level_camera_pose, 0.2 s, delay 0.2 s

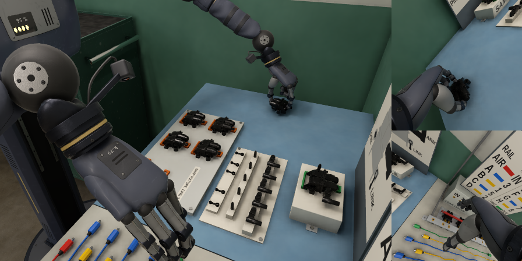R -69 329 245, 0 100 0, 87 0 -50, 96, tips 15 -12 123, 21 106 124, 4 106 125, -13 107 122, -28 104 102. L 291 530 899, 0 100 0, -75 0 67, 33, tips 15 -13 124, 15 -79 125, 6 -44 67, -10 -40 59, -21 -40 54. Base. Camera 552, -1 59 81, 100 2 0
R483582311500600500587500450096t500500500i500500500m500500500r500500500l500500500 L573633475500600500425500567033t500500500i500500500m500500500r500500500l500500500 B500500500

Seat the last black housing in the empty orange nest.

L560621465500600500453500588019t501478496i502523496m500500497r500499498l500499498
